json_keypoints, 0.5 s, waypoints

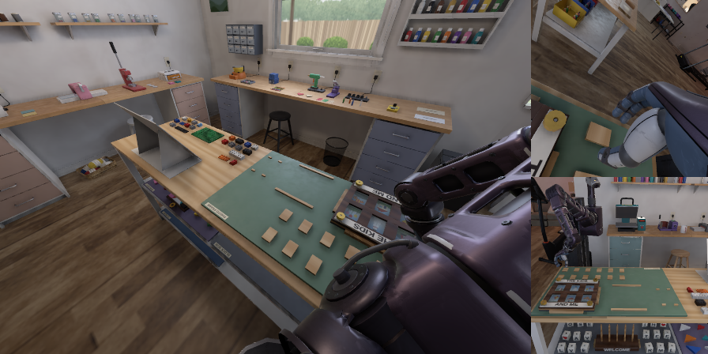R 20 -488 116, 0 -1 -100, -100 4 0, 41, tips 12 12 105, 20 66 105, 5 66 105, -8 34 55, -18 32 50. Base. Camera 113 -57 563, 59 -48 -65, -63 -77 0
{"arm": {"points": [19.7, -487.4, 236.1, 50.8, -489.3, 116.2, -10.5, -487.0, 116.0], "thumb": [12.4, 12.0, 104.8], "index": [20.3, 65.8, 105.4], "middle": [5.1, 66.1, 105.4], "ring": [-8.5, 33.9, 55.4], "little": [-18.1, 32.4, 50.2]}, "base": [0.0, 0.0, 0.000]}

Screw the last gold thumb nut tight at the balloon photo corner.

{"arm": {"points": [18.5, -417.7, 238.1, 48.3, -425.1, 118.1, -11.1, -409.3, 118.1], "thumb": [13.0, 12.5, 105.0], "index": [20.3, 65.9, 105.4], "middle": [4.8, 66.3, 105.2], "ring": [-8.5, 33.8, 54.4], "little": [-17.9, 32.4, 50.3]}, "base": [0.1, 0.0, 0.001]}
